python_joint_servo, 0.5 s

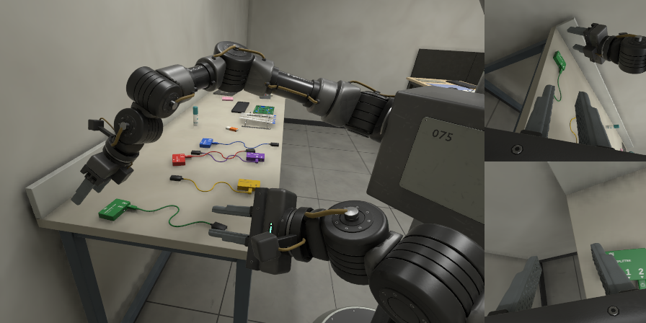R joints 113 42 -123 73 -59 -13 -14, 719 -514 100, 53 -34 -78, -69 -70 -17, 59. L joints 69 5 -58 95 -43 -26 -48, 569 -190 171, 36 -88 -30, -44 -45 77, 26. Torso joints 629. Camera 755 105 454, -54 -71 -44, -81 59 5
right.servo_j([1.967, 0.741, -2.151, 1.266, -1.033, -0.232, -0.236])
right.gripper.move(0.059)
left.servo_j([1.200, 0.083, -1.009, 1.666, -0.755, -0.454, -0.835])
left.gripper.move(0.026)
torso.move(0.629)

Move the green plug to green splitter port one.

right.servo_j([1.977, 0.746, -2.190, 1.554, -1.265, -0.491, 0.086])
right.gripper.move(0.092)
left.servo_j([1.200, 0.082, -1.010, 1.665, -0.755, -0.454, -0.837])
